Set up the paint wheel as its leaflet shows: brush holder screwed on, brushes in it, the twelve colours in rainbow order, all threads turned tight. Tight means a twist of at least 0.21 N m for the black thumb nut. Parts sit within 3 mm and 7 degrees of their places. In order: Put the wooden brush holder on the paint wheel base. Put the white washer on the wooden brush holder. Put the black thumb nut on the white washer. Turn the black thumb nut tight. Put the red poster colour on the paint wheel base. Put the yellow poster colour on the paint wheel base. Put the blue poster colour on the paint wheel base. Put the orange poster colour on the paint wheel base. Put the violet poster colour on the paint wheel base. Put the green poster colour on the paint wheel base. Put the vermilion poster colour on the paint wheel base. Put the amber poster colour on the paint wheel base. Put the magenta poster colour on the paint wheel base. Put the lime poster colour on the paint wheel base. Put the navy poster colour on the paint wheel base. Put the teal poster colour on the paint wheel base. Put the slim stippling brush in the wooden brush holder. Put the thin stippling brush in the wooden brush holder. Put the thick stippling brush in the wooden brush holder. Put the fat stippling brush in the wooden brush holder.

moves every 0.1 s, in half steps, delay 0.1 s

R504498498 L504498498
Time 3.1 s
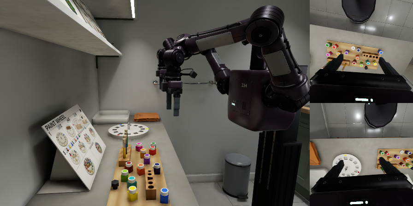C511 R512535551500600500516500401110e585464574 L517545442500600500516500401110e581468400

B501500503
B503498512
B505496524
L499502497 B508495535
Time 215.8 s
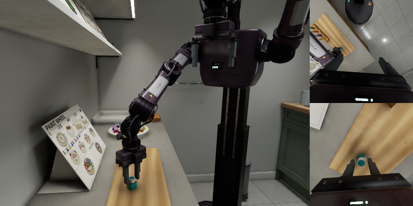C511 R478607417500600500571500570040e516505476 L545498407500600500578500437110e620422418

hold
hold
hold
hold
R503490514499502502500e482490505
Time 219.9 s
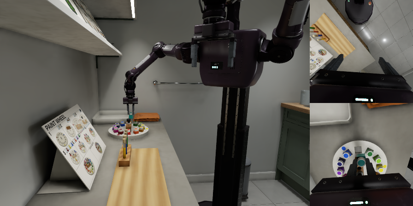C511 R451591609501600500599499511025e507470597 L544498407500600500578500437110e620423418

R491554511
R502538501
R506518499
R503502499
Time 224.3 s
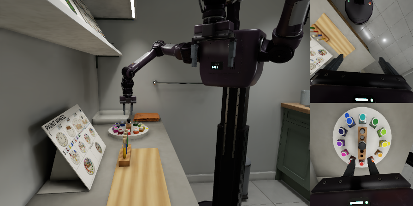C511 R454581567500600500597500523037e506467596 L544499407500600500578500437110e620423418

R515490376500488500500
R515490376498488499500
R512490376498488499500
R512490376500488500500
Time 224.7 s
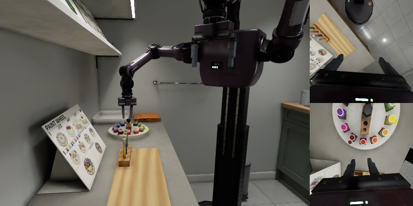C511 R456579539500600500595500532037e496474588 L544498407500600500578500437110e620423418

R514492377500488500500
R514490377500488500500
R514490377500488500500e448538415
R514490377500488500500e454532407
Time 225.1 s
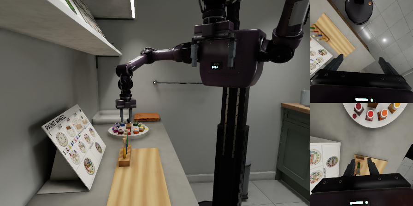C511 R459577512500600500591500541037e485483573 L544498407500600500578500437110e620423418

R512488376500488500500e459528399
R516492378500488500500e466524391
R516492378499488502500e473506386
R515498390500490500500e480488389
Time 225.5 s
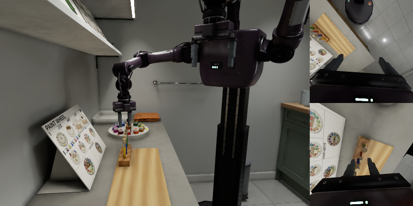C511 R461576484500600500587500549037e477487550 L544498407500600500578500437110e620422418

R510506406500492500500e490488400
R507518435499494502500
R507526464
R506520487
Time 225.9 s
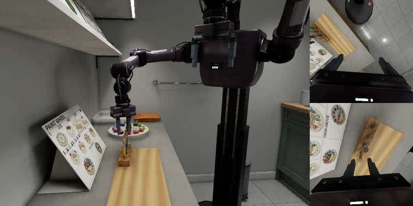C511 R463578466500600500584500554037e476487534 L544499406500600500578500437110e620423418

hold
hold
hold
R504520501500500500489
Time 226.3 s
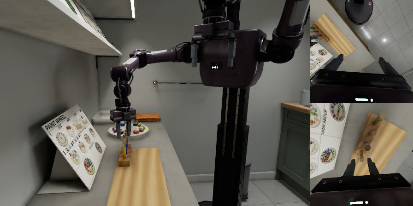C511 R463580465500600500584500554037e476487534 L544498407500600500578500437110e620423418

R504546501
R503560502
R502562501
R502554501
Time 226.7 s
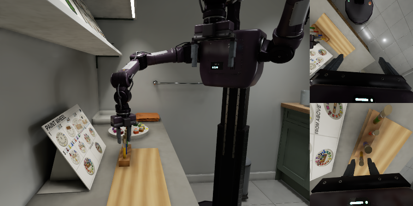C511 R463591465500600500584500554029e477492531 L544498407500600500578500437110e620423418

R503540502
R504520501
hold
hold
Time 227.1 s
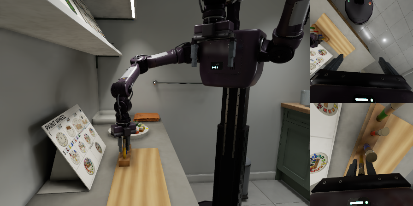C511 R463599465500600500584500554026e478495529 L544498407500600500578500437110e620423418

hold
hold
hold
R503498502
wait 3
R502498501500500500474
hold
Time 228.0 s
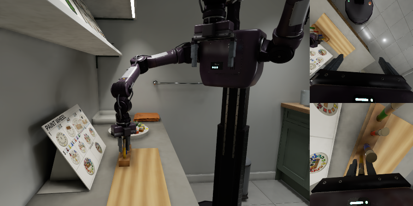C511 R463599465500600500584500554026e478495530 L544498407500600500578500437110e620423418

hold
hold
hold
hold
R504482501
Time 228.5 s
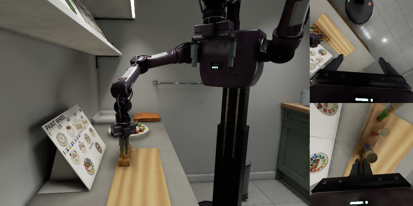C511 R463599465500600500584500554013e478495530 L544498407500600500578500437110e620423418

R504456501
R503424502
R507398504
R530404520e493460529
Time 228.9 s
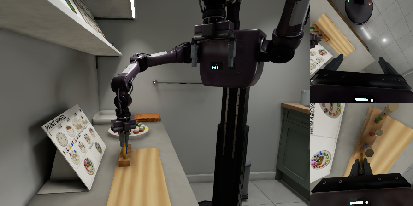C511 R463587465500600499584500554013e477489534 L544498407500600500578500437110e620423418

R567436547502504501500e496460550
R580468575502508501500e501472570
R566486596501512498500e509484588
R537494611499514497500
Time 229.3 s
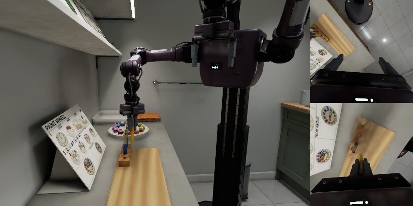C511 R476574477499600500586501550013e477482551 L545498407500600500578500437110e620423418

R510498619501516498500
R489502622501516498500
R478502620501514498500
R472500618500514500500
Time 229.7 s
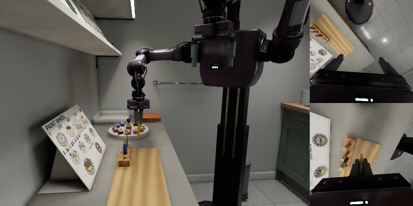C511 R476574504500600500592500540013e486480575 L544498407500600500578500437110e620423418

R467500615502516501500
R464502615502516501500
R461502616500516500500
R461502616500516500500
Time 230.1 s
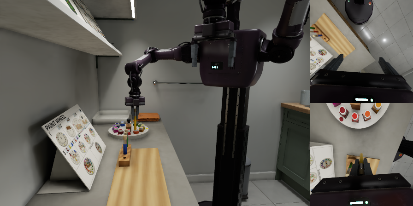C511 R468575529500600500596500529013e500476592 L544498407500600500578500437110e620423418

R460502615500516500500
R463504614502514501500
R463506614502514501500e534494525
R468508606500514500500
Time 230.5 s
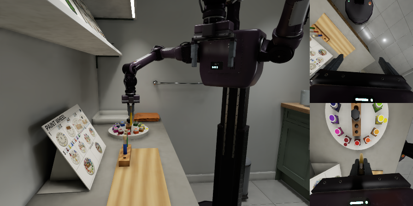C511 R459576555500600500598500517013e510473600 L544498407500600500578500437110e620423418

R474512593499512502500
R482518577
R491522554502502501500
R497518529
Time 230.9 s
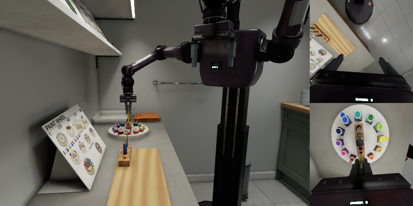C511 R454580575500600499599500511013e512472601 L544498407500600500578500437110e620423418

R501506510
hold
hold
hold
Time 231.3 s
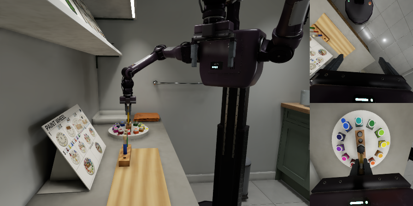C511 R453582577500600500599500510013e512472601 L544499407500600500578500437110e620423418

R504500501
R504502501
R503506499
R503508499
R504508501
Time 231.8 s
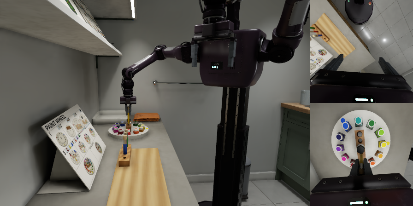C511 R453583577500600500599500510013e511472600 L544498407500600500578500437110e620423418

R504508501
R503508502
R502508501
R503510499
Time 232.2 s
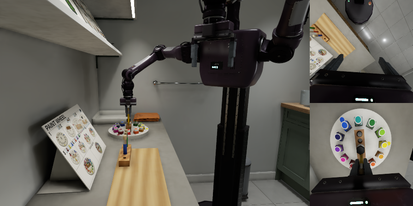C511 R453585577500600500599500510013e510473600 L544498407500600500578500437110e620423418

R504510501
R503510499
R503508499
R504508501
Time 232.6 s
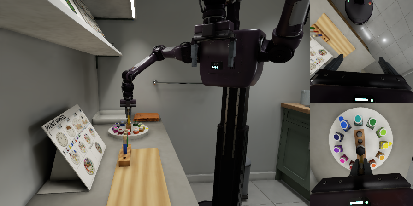C511 R453588577500600500599500510013e509473599 L544498407500600500578500437110e620423418

R503508502
R502510501
R503510499
R503508499
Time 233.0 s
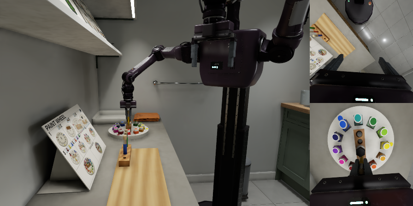C511 R453590577500600500599500510013e508474598 L544498407500600500578500437110e620423418

R503508499
R503508499
R502508501
R502510501
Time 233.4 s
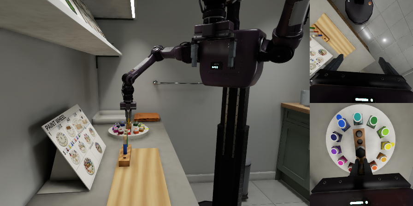C511 R453593577500600500599500510013e506474597 L544498407500600500578500437110e620423418

R504508501
R504504501
hold
hold
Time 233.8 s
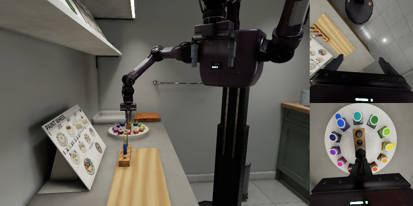C511 R453594577500600500599500510013e506474597 L544498407500600500578500437110e620423418

hold
R502498501
hold
hold
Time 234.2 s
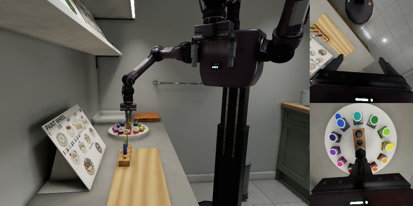C511 R453594577500600500599500510013e506474597 L544499407500600500578500437110e620423418

hold
R503498499501500503511
hold
R502498501500500500500
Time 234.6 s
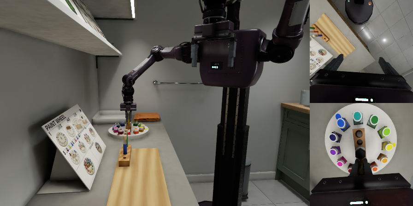C511 R453594577499600500599501510013e506474597 L544498407500600500578500437110e620423418

hold
hold
hold
R504490498
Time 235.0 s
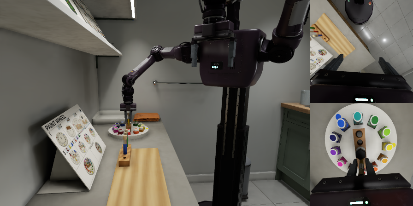C511 R453594577500600500599500510024e506474597 L544498407500600500578500437110e620423418

R503466499
R503438502
R504412505
R506410492500494500500
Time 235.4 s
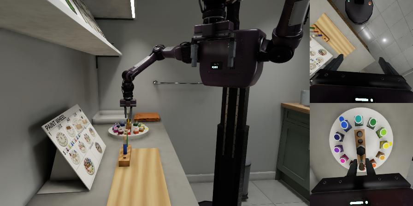C511 R453582577499600500599501510024e512471601 L544498407500600500578500437110e620423418

R509444446501472498500
R514478403501452498500e471510483
R515490383500444500500e462518477
R515490383500444500500
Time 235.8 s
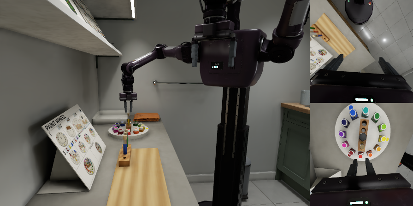C511 R455574559499600500592500540024e509471599 L544499407500600500578500437110e620423418

R517490387500444500500
R519492388500444500500
R519494388500444500500
R517496387498444499500
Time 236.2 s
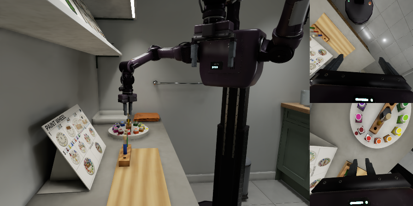C511 R458572534500600500566500575024e498475590 L544498407500600500578500437110e620423418

R515502387500444500500
R513506386500444500500
R510512387500446500500
R508518390499448502500
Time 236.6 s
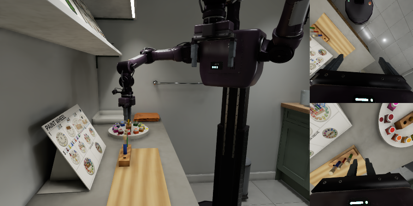C511 R461574509500600500529500596024e485482574 L544498407500600500578500437110e620423418

R508522402500452500500e460522409
R506522418500460500500
R503520437499472502500
R502516461499484502500
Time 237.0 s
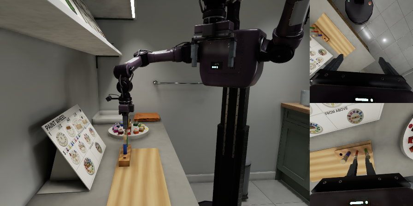C511 R461580490500600500498500600024e479486557 L544499406500600500578500437110e620423418

R502506482
hold
hold
hold
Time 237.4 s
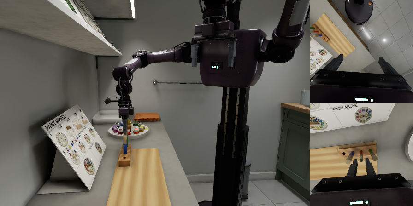C511 R461581487500600500496500600024e478487555 L544498407500600500578500437110e620422418

R504522501
R504546501
R504558501
R503560499
